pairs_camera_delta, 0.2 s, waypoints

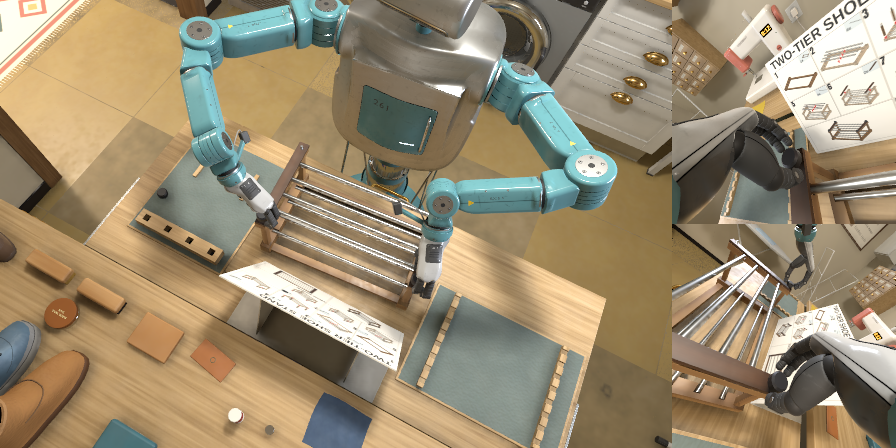R -178 -24 1181, -5 42 90, 75 61 -25, 37, tips 15 21 124, 24 73 125, 6 73 126. L 190 125 1130, -6 43 90, 1 -90 43, 36, tips 15 -21 125, 24 -73 126, 7 -72 125. Base. Camera 1271, 5 -43 -90

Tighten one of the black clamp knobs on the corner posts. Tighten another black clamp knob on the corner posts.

R: position x=+1 y=+0 z=+1 rotation rx=+1.4 ry=-12.0 rz=-25.1 grip=-1 thumb thumb_x=+0 thumb_y=+0 thumb_z=+0 index index_x=+0 index_y=-1 index_z=+0 middle middle_x=+0 middle_y=+0 middle_z=+0 | L: position x=-2 y=+0 z=+0 rotation rx=+1.6 ry=-11.6 rz=-24.9 grip=+1 thumb thumb_x=+0 thumb_y=+0 thumb_z=+0 index index_x=+0 index_y=+0 index_z=+0 middle middle_x=+0 middle_y=+1 middle_z=+0 | base forward=+0 left=+0 turn_left=+0.0
